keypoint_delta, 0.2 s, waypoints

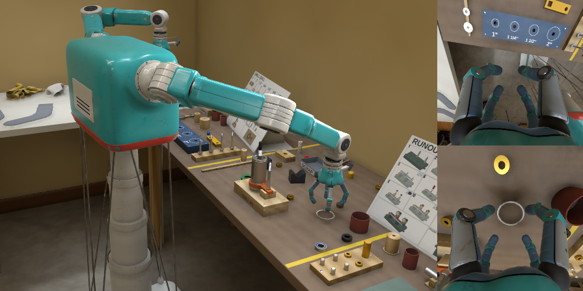R 373 715 1294, 0 100 2, -16 1 -99, 69, tips 0 -41 123, 41 0 123, 0 41 123, -41 0 123. L -245 446 1989, 0 100 0, 99 0 -16, 40, tips 0 27 123, 26 0 123, 0 -26 123, -27 0 123. Base. Camera 771, 1 38 93, 100 -3 0

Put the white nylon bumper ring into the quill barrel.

R500508501499500494501500502t500500500i500500499m500500500r499500500 L500501500503499499495499501t500500500i500500500m500500500r499500500 B500500501
